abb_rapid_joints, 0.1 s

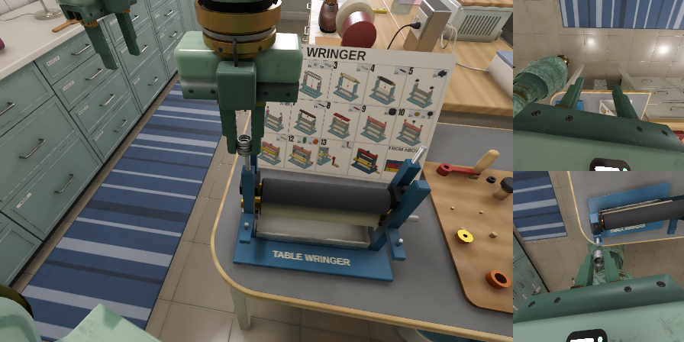R joints 129 -13 -91 77 -95 109 33, 375 144 284, -1 0 -100, 36 -93 0, 19. L joints 141 64 -117 83 -120 127 -116, 496 464 286, 0 1 -100, 100 5 0, 54. Torso joints 262. Base. Head 25 49. Camera 169 33 494, 60 28 -75, 42 -91 0
T_ROB_R: MoveAbsJ [129.4,-12.9,-90.9,77.2,-95.4,108.5,33.4], vmax, fine, tool0;
T_ROB_R: g_MoveTo 18.8;
T_ROB_L: MoveAbsJ [140.5,64.2,-117.1,82.7,-120.5,126.9,-116.3], vmax, fine, tool0;
T_ROB_L: g_MoveTo 53.7;
Set_torso [262.2];
Set_base [0.0,0.0,0.0];
Set_head [24.6,48.5];

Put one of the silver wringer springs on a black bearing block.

T_ROB_R: MoveAbsJ [127.2,-15.4,-94.2,70.0,-96.5,107.4,31.2], vmax, fine, tool0;
T_ROB_R: g_MoveTo 0.0;
T_ROB_L: MoveAbsJ [140.6,64.3,-117.1,82.7,-120.4,127.0,-116.3], vmax, fine, tool0;
Set_base [0.0,0.1,0.0];
